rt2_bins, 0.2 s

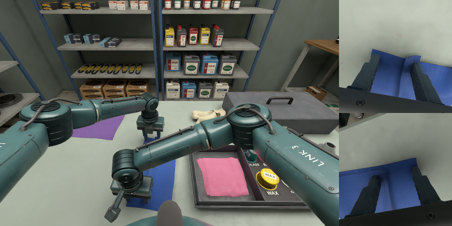R 302 107 17, 0 1 -100, 10 100 1, 50. L 564 81 17, 1 1 -100, -11 -99 -1, 50. Base. Head 0 40. Camera 114 0 547, 77 0 -64, 0 -100 0

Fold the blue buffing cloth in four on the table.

0 128 128 137 128 128 128 139 128 128 137 129 128 128 140 128 128 128 128 128
